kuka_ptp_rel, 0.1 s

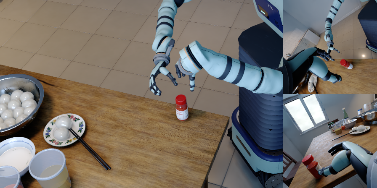R joints 80 41 -67 88 -118 13 -98, 618 84 89, -16 92 -35, 99 17 -1, 58, tips 13 3 105, 18 74 105, 3 74 105. L joints 91 63 -35 72 154 -121 -12, 598 241 245, 3 0 -100, 0 100 0, 61, tips 13 -3 105, 18 -76 106, 3 -76 105. Torso joints 116. Camera 965 1173 1188, -16 -70 -70, -93 35 -14

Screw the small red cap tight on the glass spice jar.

R: PTP_REL {A1 0.04, A2 0.15, A3 -0.03, A4 0.11, A5 0.13, A6 -0.02, A7 -0.03}
R: GRIP(58.5)
L: GRIP(60.8)
